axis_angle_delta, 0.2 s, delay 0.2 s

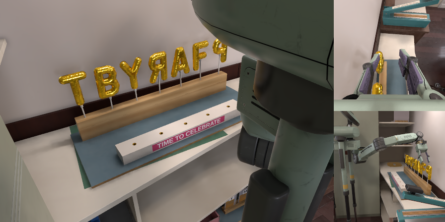R 785 -311 294, 5 -66 -75, -100 -8 0, 50. Camera 2 301 544, 78 -34 -53, -43 -90 -6

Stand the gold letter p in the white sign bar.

position: 3.4 0.4 -0.3; rotation: -0.96 -0.27 0.09 1.8
